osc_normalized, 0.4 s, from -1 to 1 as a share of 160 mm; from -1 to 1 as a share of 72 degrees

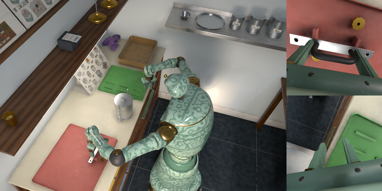R 446 -242 93, 0 1 -100, 68 74 0, 38. L 509 414 54, -1 1 -100, -16 99 1, 91. Base. Camera -116 998 1556, 29 -59 -75, -88 -47 4

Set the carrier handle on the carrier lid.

[0.000, 0.000, 0.000, 0.000, 0.000, 0.000, 0.30, 0.020, -0.107, 0.439, 0.000, 0.002, 0.000, -0.48, 0.000, 0.000, 0.000]
